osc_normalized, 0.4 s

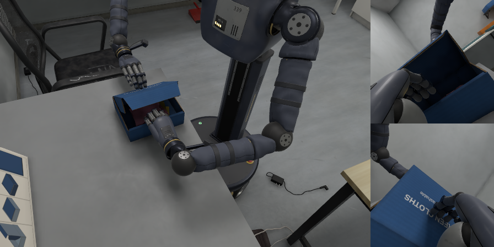R 377 -173 889, 26 68 -69, 24 64 73, 74, tips 15 3 124, 21 91 125, 4 93 125, -13 92 121, -28 93 108. L 450 12 873, -23 -64 -73, 24 69 -68, 60, tips 15 -8 124, 21 -84 125, 4 -84 125, -12 -85 122, -28 -87 109. Base. Camera 861 470 1633, -49 -41 -77, -69 72 6

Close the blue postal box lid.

[0.007, 0.017, -0.016, -0.105, 0.046, 0.002, -0.50, 0.000, 0.000, 0.000, 0.000, 0.000, 0.006, 0.000, -0.014, 0.005, 0.000, 0.000, 0.000, 0.000, 0.000, 0.000, 0.068, 0.182, 0.081, -0.024, 0.007, 0.003, -0.25, 0.000, 0.000, 0.000, 0.000, 0.000, 0.000, 0.000, 0.000, 0.000, 0.000, 0.000, 0.000, 0.000, 0.000, 0.000, 0.000, 0.000, 0.000]
